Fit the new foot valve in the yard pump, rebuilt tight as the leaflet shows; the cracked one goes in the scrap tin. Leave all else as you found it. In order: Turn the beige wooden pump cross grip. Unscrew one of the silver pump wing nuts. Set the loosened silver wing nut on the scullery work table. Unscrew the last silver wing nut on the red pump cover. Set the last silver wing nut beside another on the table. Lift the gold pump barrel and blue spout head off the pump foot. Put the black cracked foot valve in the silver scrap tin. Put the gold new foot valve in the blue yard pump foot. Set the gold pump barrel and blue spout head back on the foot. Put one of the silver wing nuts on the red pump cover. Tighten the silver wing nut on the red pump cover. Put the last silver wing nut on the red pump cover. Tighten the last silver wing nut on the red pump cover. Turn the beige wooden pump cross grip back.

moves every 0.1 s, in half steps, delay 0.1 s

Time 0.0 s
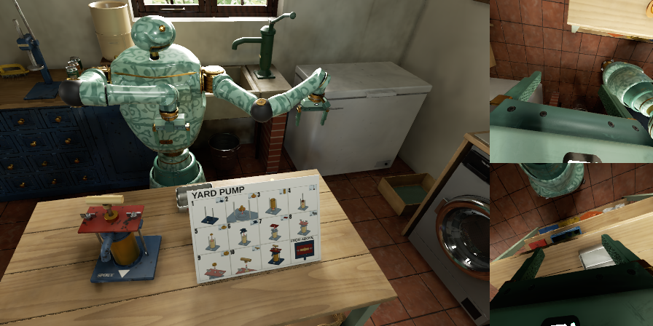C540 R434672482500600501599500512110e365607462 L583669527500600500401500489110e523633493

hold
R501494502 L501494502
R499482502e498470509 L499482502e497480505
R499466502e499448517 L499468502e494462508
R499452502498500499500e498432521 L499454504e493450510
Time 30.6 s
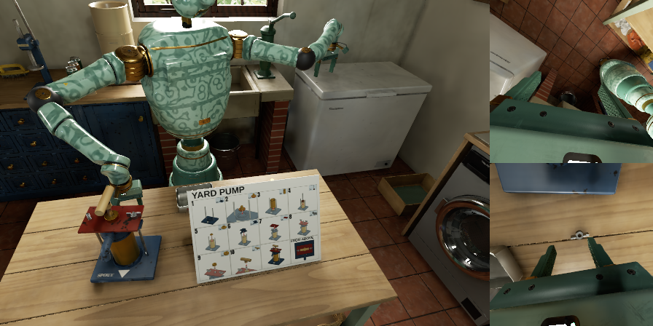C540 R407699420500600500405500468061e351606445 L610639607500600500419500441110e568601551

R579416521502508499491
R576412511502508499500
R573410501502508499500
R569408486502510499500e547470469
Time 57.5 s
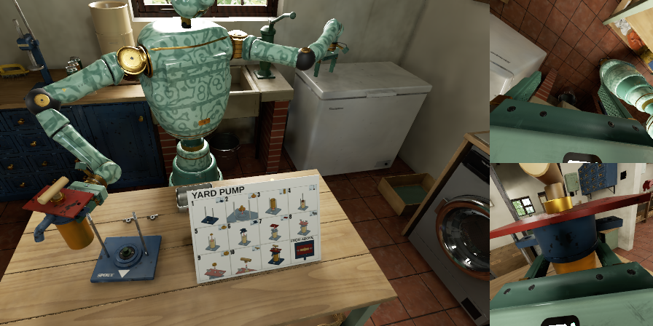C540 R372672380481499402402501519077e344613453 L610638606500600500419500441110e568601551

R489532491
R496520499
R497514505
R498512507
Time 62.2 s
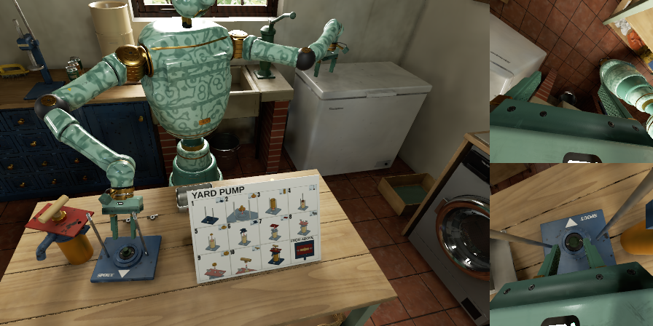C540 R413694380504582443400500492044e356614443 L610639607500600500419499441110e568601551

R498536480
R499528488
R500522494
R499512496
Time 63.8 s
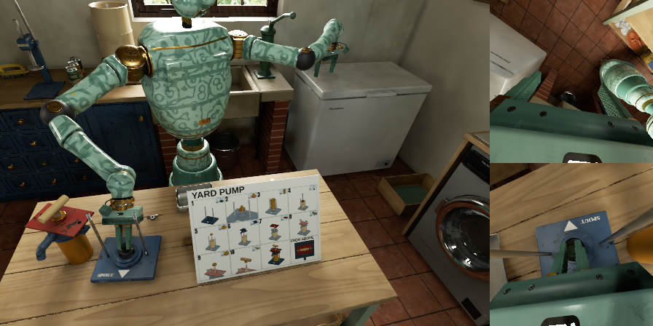C540 R414696379504582443400500492014e357615442 L610639607500600500419500441110e568601551

R554482584500494500500
R560488591500490500500
R564492592500486500500
R566492591500484500500
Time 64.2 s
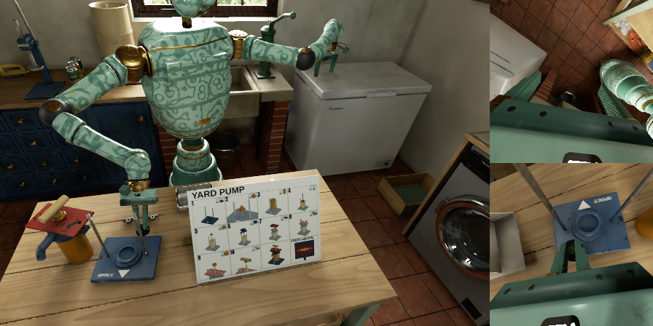C540 R426693397508582443401500486014e358616443 L610639607500600500419500441110e568601551

R569494592500484500500e530516487
R566496591500486500500
R568498590500486500500
R567500593502484501500
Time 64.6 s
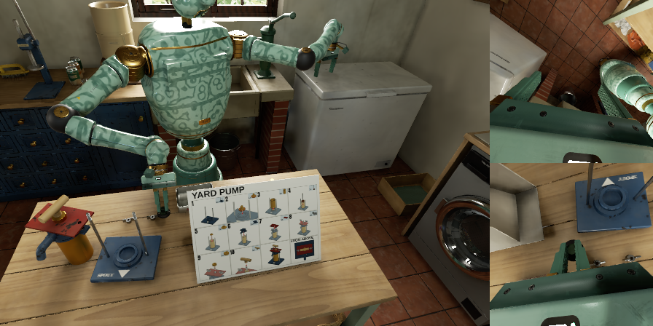C540 R440692416514582444403500475014e365621440 L610639607500600500419500441110e568601551

R566500591502484499500
R566502589500486500500
R564504583500486500500
R557506575500486500500
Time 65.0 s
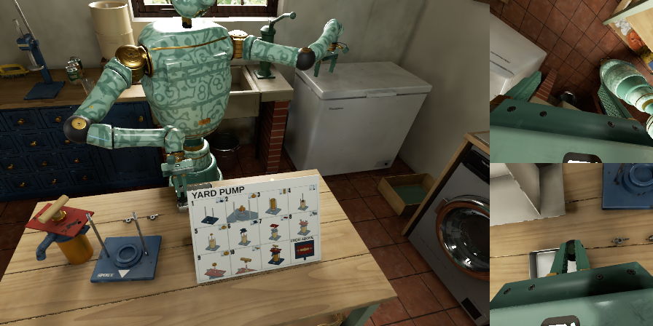C540 R453692434520582446406500465014e376629439 L610639607500600500419500441110e568601551

R542514558500490500500
R528518538500494500500
R514514519
hold
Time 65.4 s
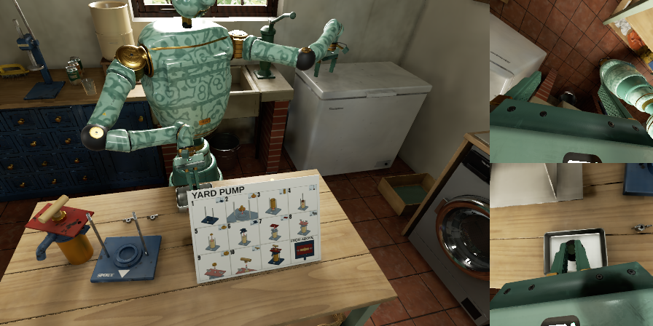C540 R460695443522582447408500460014e383635440 L610639607500600500419500441110e568601551

hold
hold
hold
R498524501
R497550503
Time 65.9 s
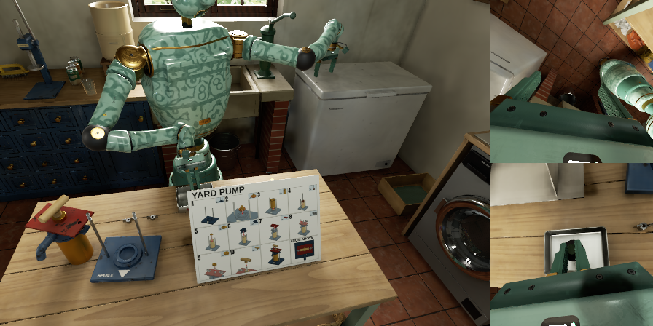C540 R460695443523582447408500460014e384635440 L610639607500600500419499441110e568601551

R495554504
R497542503e504508505
R499532502
R498526501
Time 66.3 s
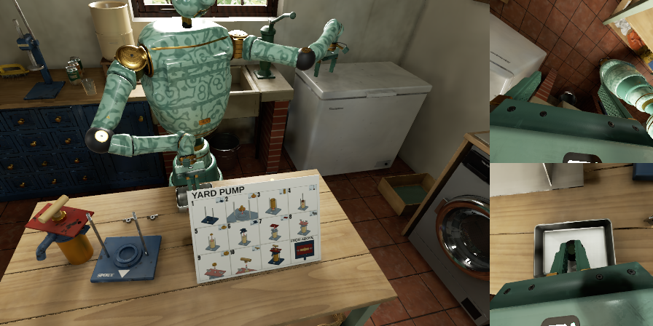C540 R459706443523582447408500460014e385639442 L610639607500600500419500441110e568601551

R498516501
R496510501501500502530
R496510501502500501500
hold
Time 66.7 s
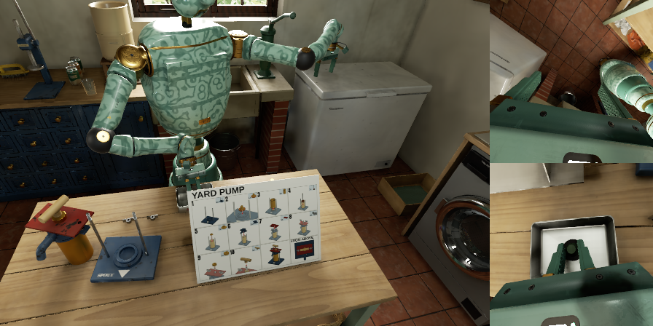C540 R459709443523582447408500460044e385640442 L610639607500600500419499441110e568601551

hold
hold
hold
hold
R509468510500494500500
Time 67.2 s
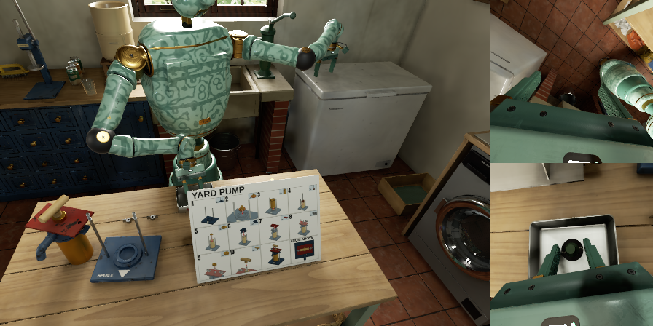C540 R459709443523582447408500460044e385639442 L610639607500600500419499441110e568601551

R521438521500488500500
R548432530500478500500
R577444534500468500500
R592456538500464500500
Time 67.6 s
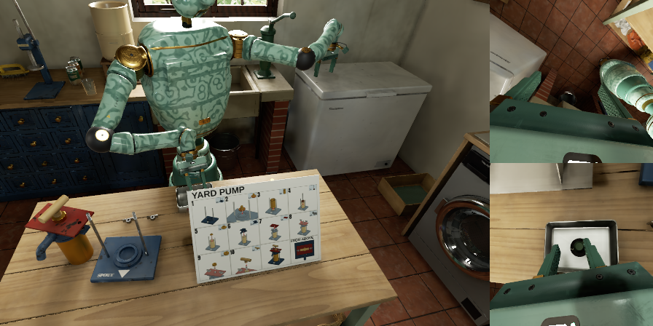C540 R466698448529582450413500450044e390637440 L610639607500600500419500441110e568601551

R597466540500464500500
R600474542500462500500
R602478541500462500500
R602486541500462500500
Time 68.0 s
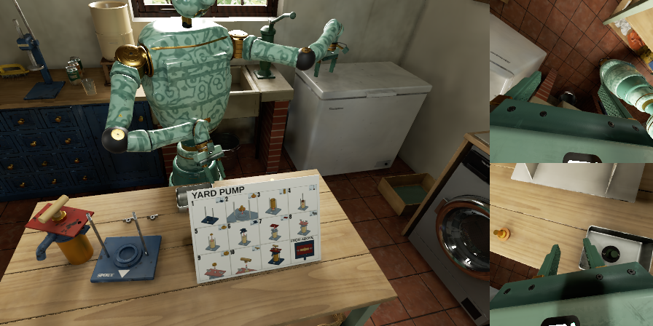C540 R486691456540582460430499429044e406636439 L610639607500600500419500441110e568601551

R602492541499464498500
R600500542501464498500
R600506542501462498500
R599512540500462500500
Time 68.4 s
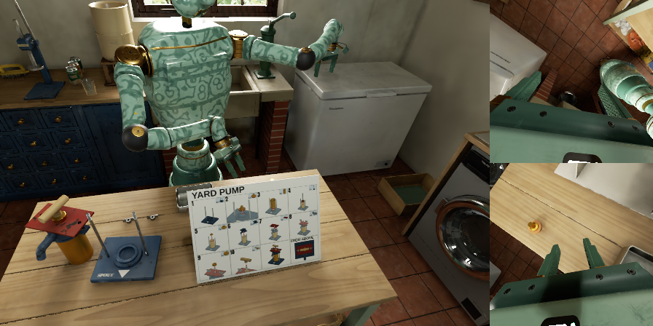C540 R507691464549582471450500413044e422634442 L610639607500600500419500441110e568601551

R597518538500464500500
R589524534502466499500
R577524527501470498500
R559524518499478498500
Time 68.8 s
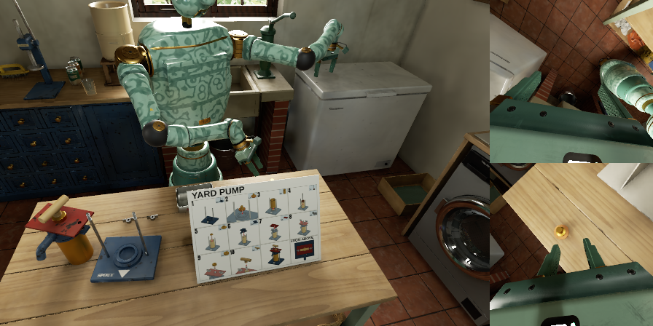C540 R527695472555582485474500404044e436633448 L610639607500600500419500441110e568601551

R542522508499484498500
R523514501
hold
hold
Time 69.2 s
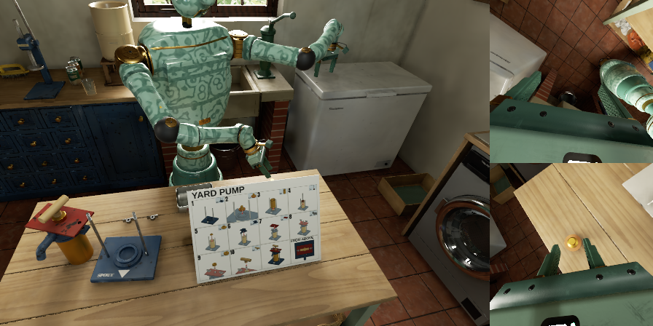C540 R535699473556582490483499401044e440633451 L610639607500600500419500441110e568601551

R498500501
hold
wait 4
R496500501
hold
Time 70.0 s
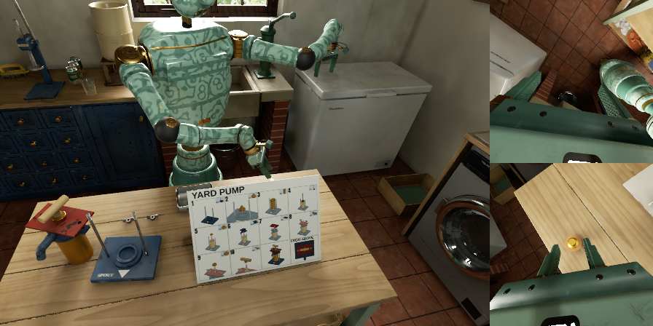C540 R535699473557582490483500401044e440633451 L610639607500600500419499441110e568601551

hold
R500500500
hold
R502502499
R510518499
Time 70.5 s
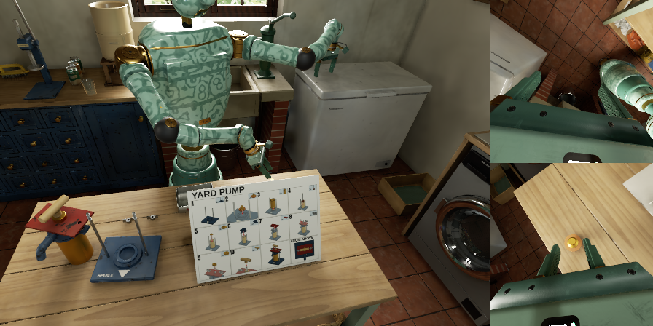C540 R535699473557582490483500401044e440633451 L610639607500600500419499441110e568601551

R520534496
R520540496
R516534497502500499500
R510528499
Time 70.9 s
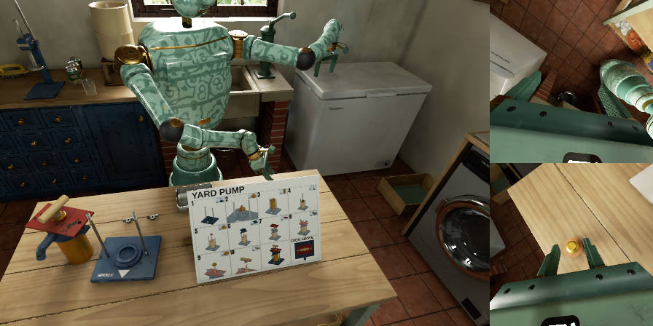C540 R539707473556582490483500401044e443636456 L610639607500600500419499441110e568601551

R506520498
R502510499
hold
R500500500
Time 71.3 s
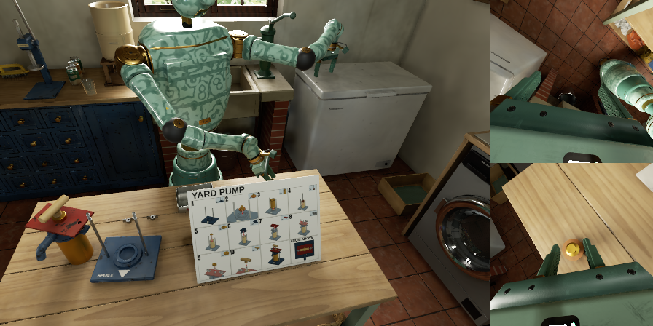C540 R540710473557582491483501401044e444637458 L610639607500600500419499441110e568601551

R500500500500500500460
R500500500500500500460
R498498501500500500460
R498498501498500501485
hold
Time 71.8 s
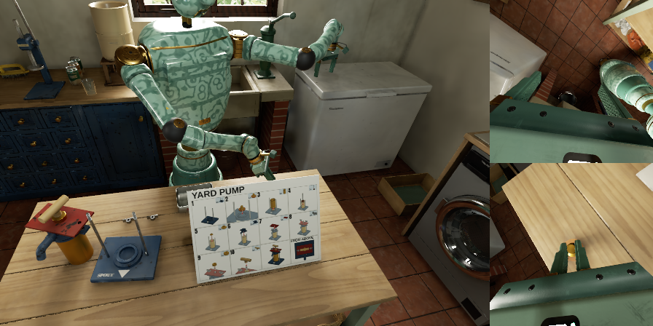C540 R540710473556582490483500401014e444637458 L610639607500600500419499441110e568601551

R500498500
hold
hold
R494478495502504499500
R484458488502508499500
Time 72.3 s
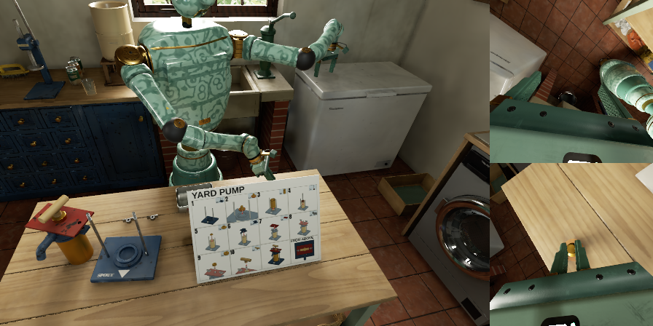C540 R539708472556582490482500402015e444637457 L610639607500600500419499441110e568601551

R459456466500516500500
R434466444500524500500
R417474431500530500500
R410476426500532500500
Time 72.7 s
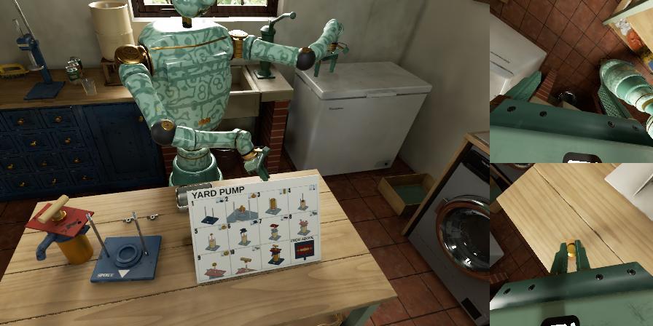C540 R528700462554582482467501406015e433634448 L610639607500600500419499441110e568601551

R407480425500532500500
R405482426501534502500
R403484426501534502500
R404484428500534500500
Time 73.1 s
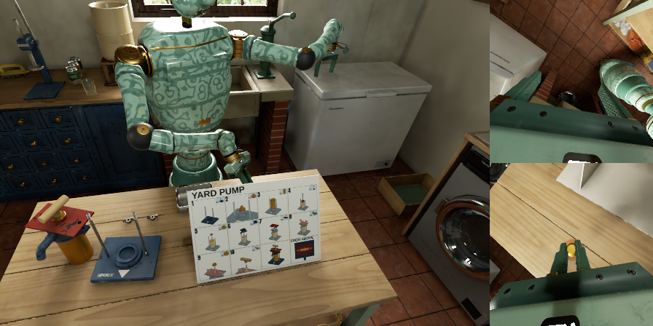C540 R508696447549582470446501416015e416633440 L610639607500600500419499441110e568601551

R404484428500534500500
R403486426501534502500
R403486426501534502500
R402488429500534500500
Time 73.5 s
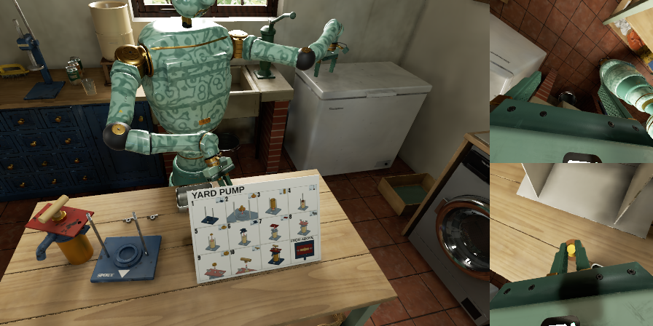C540 R489693432540582459428501431015e399630436 L610639607500600500419499441110e568601551

R400488429498534501500
R400488429498532501500
R401490431500532500500
R401492431500534500500
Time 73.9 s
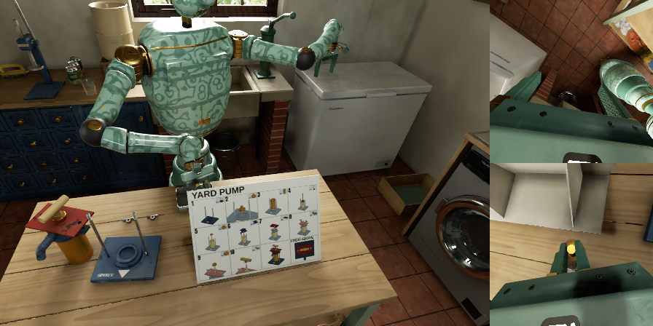C540 R471691420531582452415500447015e387627435 L610639607500600500419499441110e568601551

R401494433500534500500e438470503
R400494436501532502500
R399496434501532502500
R399496434500534500500
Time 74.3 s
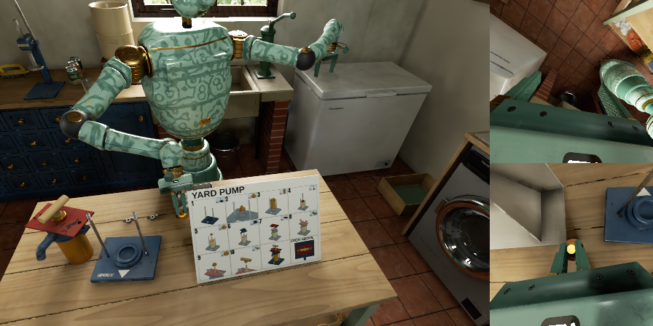C540 R448690404517582446404500471015e371620437 L610639607500600500419499441110e568601551

R398500436500532500500
R398502436500528500500
R402506437500520500500
R404510436498512501500
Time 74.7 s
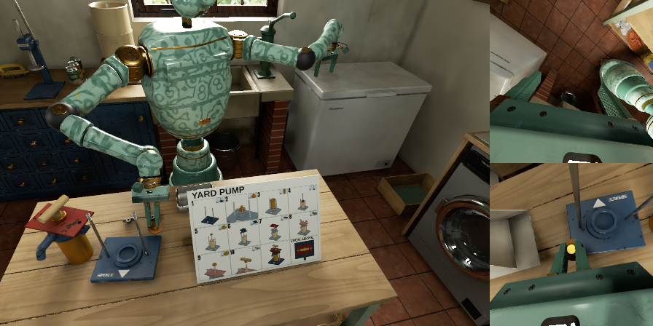C540 R430690392507582444401500489015e363617440 L610639607500600500419499441110e568601551

R415514439
R432518445
R459520452
R480518462
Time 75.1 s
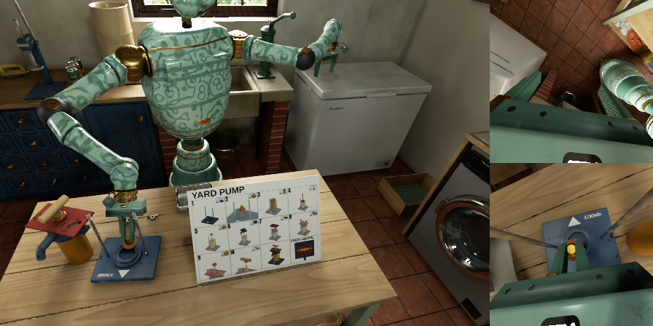C540 R414694380504582443400500492015e357614443 L610639607500600500419499441110e568601551

R494512479
hold
hold
hold
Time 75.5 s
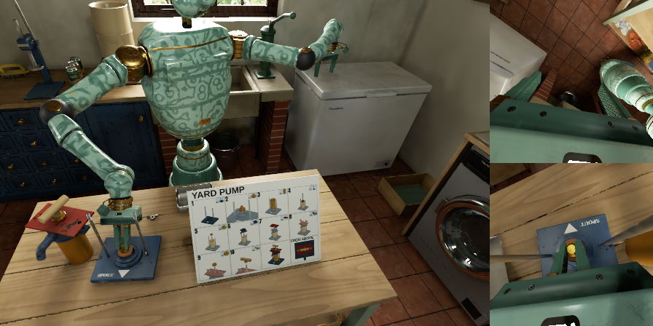C540 R412697376504582443400500492015e358615442 L610639607500600500419500441110e568601551

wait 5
R502498499
hold
hold
R501498502
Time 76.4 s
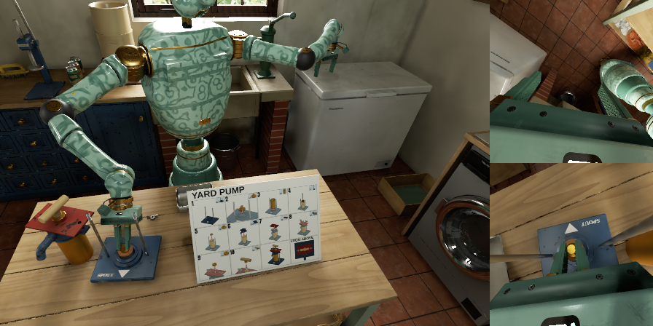C540 R413696376504582443400500492015e358615442 L610639607500600500419500441110e568601551

hold
R499500502
R498508501
R499518502
R499522502
R499518502
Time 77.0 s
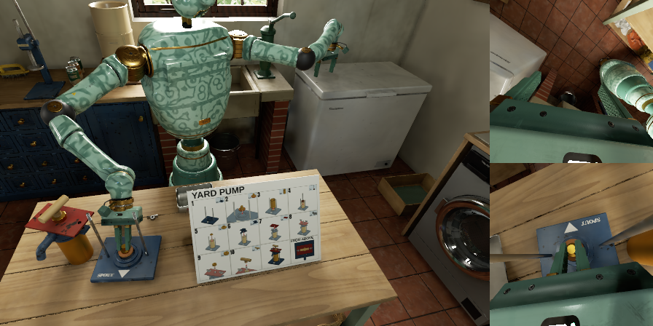C540 R413699376504582443400500492015e359617442 L610639607500600500419500441110e568601551

R500514500
R500514500
hold
R499504502500500500529
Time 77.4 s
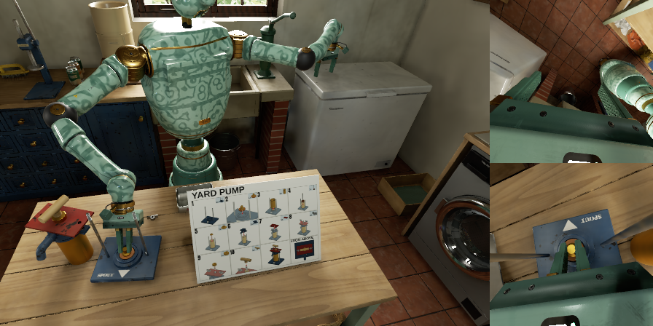C540 R413702376504582443400500492015e360618442 L610639607500600500419500441110e568601551

hold
R500500500
hold
hold
